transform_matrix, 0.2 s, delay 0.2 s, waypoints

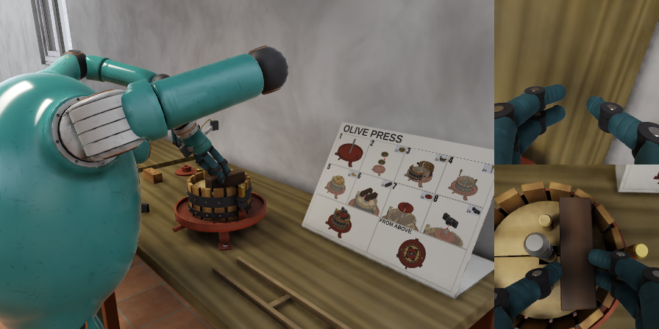R 384 -29 971, 49 -10 -87, 0 -99 11, 25, tips 0 -21 144, 12 19 146, -12 22 147. L 497 303 974, 41 5 -91, 90 18 41, 20, tips 0 18 146, 12 -18 146, -12 -18 147. Base. Camera -212 -948 1338, 58 76 -30, 79 -61 -3
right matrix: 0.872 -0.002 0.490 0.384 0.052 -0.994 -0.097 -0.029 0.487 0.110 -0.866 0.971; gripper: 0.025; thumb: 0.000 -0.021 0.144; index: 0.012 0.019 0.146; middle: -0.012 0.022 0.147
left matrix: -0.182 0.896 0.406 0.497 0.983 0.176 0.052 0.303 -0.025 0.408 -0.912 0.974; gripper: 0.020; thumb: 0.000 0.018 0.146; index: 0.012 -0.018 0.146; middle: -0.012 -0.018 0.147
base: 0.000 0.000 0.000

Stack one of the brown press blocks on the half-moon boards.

right matrix: 0.871 -0.002 0.491 0.384 0.051 -0.994 -0.095 -0.029 0.488 0.108 -0.866 0.963; gripper: 0.012; index: 0.012 0.020 0.146
left matrix: -0.182 0.895 0.406 0.497 0.983 0.176 0.052 0.303 -0.025 0.409 -0.912 0.974; middle: -0.012 -0.018 0.146
